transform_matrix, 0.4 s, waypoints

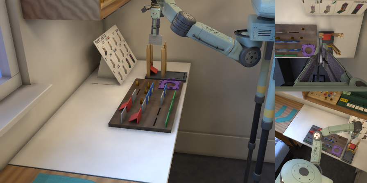R 716 -195 294, 7 0 -100, -1 -100 0, 4. Base. Camera 410 1566 770, 21 -88 -43, -98 -22 -3
matrix: 0.997 -0.008 0.071 0.716 -0.008 -1.000 -0.002 -0.195 0.072 0.001 -0.997 0.294; gripper: 0.004
base: 0.000 0.000 0.000

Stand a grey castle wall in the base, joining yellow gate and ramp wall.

matrix: 1.000 -0.006 0.000 0.717 -0.006 -1.000 -0.005 -0.196 0.000 0.005 -1.000 0.154; gripper: 0.000
